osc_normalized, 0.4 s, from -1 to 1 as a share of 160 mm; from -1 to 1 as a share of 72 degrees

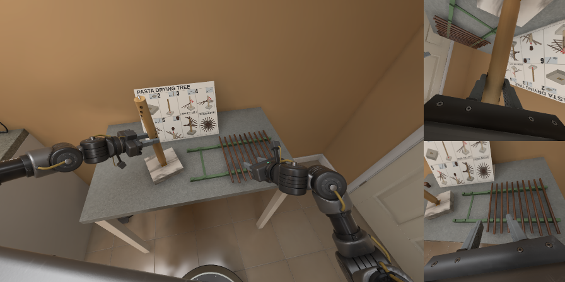R 534 -96 187, 66 39 -64, 51 -86 0, 51. L 577 318 223, 71 -60 -37, 65 76 0, 35. Base. Head 8 48. Camera 129 11 745, 66 9 -74, 14 -99 0

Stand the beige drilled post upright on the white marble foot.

[0.000, 0.000, 0.000, 0.000, 0.000, 0.000, 0.08, -0.001, 0.003, -0.063, 0.000, 0.000, 0.000, 0.54, 0.000, 0.000, 0.000, 0.000, 0.000]
